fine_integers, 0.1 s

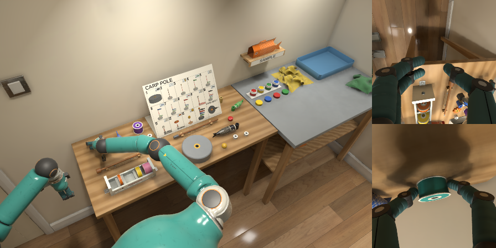R 794 -10 23, 73 0 -69, 14 98 14, 62, tips 0 -35 146, 12 30 149, -12 57 147. L 532 195 122, 21 -5 -98, 98 -1 21, 31, tips 0 25 145, 12 -23 146, -12 -23 147. Base. Camera -224 57 1151, 59 -34 -73, -50 -87 0
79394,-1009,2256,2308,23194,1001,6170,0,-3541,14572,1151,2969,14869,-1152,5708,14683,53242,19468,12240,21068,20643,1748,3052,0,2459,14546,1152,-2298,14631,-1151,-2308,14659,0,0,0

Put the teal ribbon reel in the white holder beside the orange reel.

79400,-1022,2630,2371,23226,991,4657,0,-2797,14440,1152,1685,14591,-1152,5702,14671,53254,19464,12210,21068,20644,1748,3075,0,2476,14518,1151,-2331,14639,-1151,-2342,14667,-1,-6,0
